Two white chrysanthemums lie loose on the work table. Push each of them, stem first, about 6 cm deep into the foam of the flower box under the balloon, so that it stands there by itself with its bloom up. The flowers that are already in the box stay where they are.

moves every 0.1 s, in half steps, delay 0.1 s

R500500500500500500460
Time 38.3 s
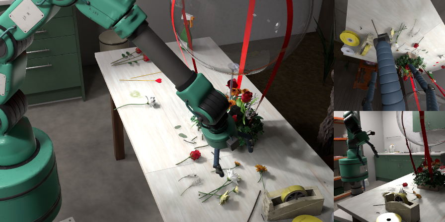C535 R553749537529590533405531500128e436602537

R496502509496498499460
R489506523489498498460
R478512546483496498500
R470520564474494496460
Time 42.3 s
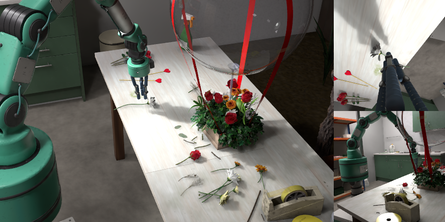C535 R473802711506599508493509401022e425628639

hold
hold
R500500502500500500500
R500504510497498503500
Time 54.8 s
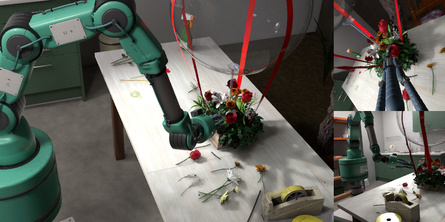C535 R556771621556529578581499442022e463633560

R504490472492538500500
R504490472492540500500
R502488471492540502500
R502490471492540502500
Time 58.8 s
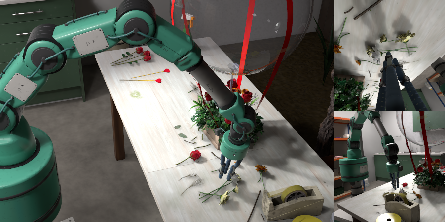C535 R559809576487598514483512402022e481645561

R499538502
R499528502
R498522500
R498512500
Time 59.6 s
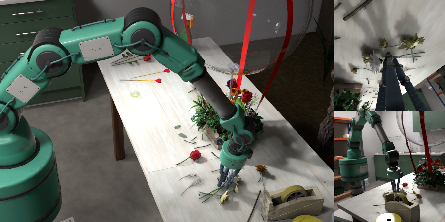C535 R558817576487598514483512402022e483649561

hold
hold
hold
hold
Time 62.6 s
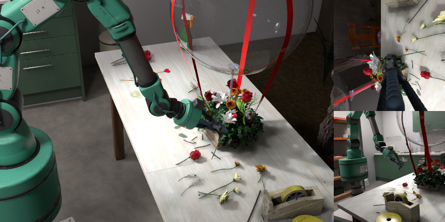C535 R555764596584552518482557420009e438611571

R481452531525492474500
R490464537523482476500
R499480539522474481500
R505492540519468485500
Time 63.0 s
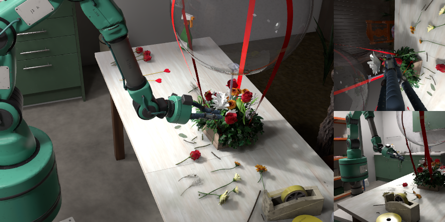C535 R550753604590529532500573432009e438614569

R507496537515464486500
R509500537513464487500
R507502537513464487500
R507500537511462487500
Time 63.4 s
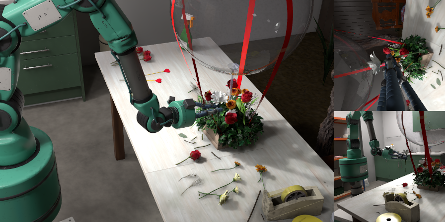C535 R551752612582516555522579443009e447621565

R506500536511462487500
R509500537509462488500
R507502537509464488500
R507502537509462486500
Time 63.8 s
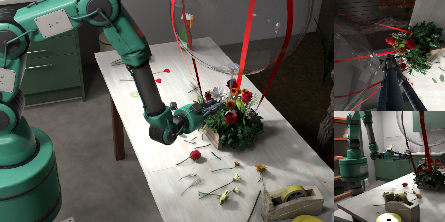C535 R552751619568506573540581456009e455628561

R510506545507466488500
R519512555504472489500
R521512557503482493500
R519512545501492496500
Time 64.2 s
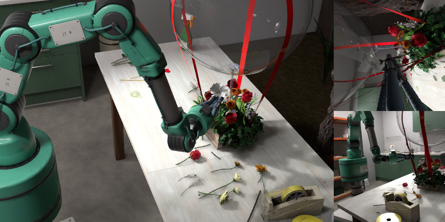C535 R554752628550497587555579471009e464638561

R510508526
hold
hold
hold
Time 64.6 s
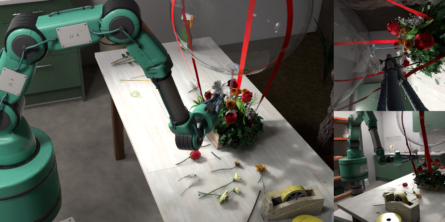C535 R556754635546496589557578474009e468642564

R502518500500500502500
R502536500499500504500
R502554500499500506500
R500556502499500506500
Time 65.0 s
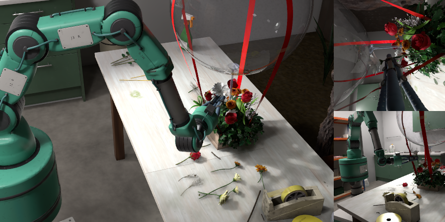C535 R556758635546497589556578474009e469644564

R500554502501500506500
R501544504
R501534504
R501528506
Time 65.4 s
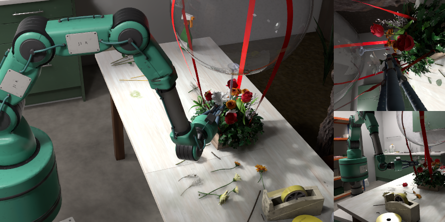C535 R556768635546498589553581474009e474652565

R502530508
R502530508
R501530506
R501528506
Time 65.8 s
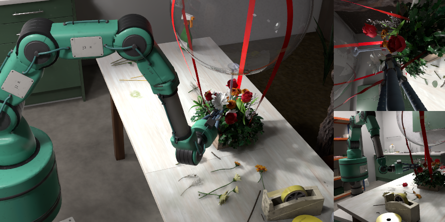C535 R557774636546498589553581474008e476657566

R501528506
R501530506
R501530506
R501526504
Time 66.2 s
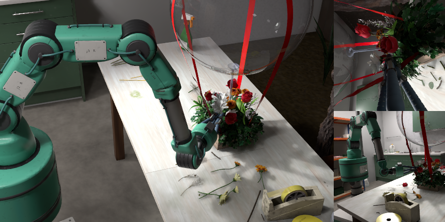C535 R557781638546497589554581475008e479663568

R500516502
hold
hold
hold
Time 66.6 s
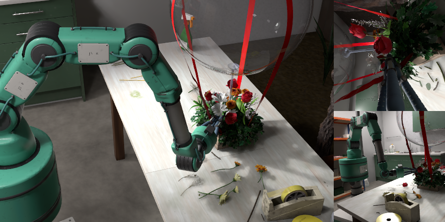C535 R557783639546497589554581475008e480665568

R500500500500500500500
hold
hold
hold
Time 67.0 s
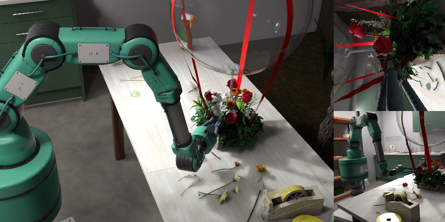C535 R557783639546497589554581475008e480665568

R500500500500500500514
hold
hold
hold
hold
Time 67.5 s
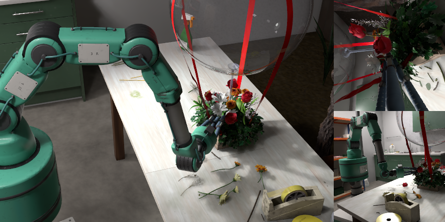C535 R557783639546497589554581475022e480665568

R495500489498500500500
R487500470
R476498450498500500500
R467498438
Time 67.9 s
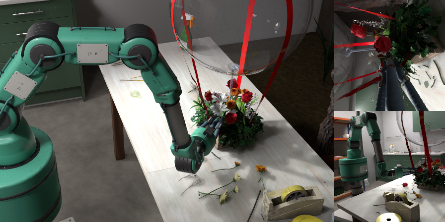C535 R555783633546498589553581474023e479664564

R461494431499502502500
R461490427497504503500
R461478427491508504500
R459468421483510508500
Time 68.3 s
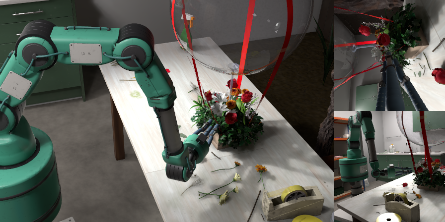C535 R547781619549502587551581470023e475657554

R457460420480512513500
R457458422480514513500
R464466434484512512500
R475474452488508509500
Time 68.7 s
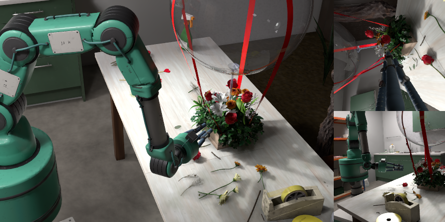C535 R538774603556517581541580455023e462638546

R488486474
R496494491496500501500
R498500499498500500500
hold
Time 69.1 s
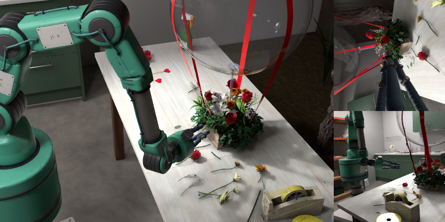C535 R537772599557521579539579452023e459634545

R500498500
hold
hold
hold
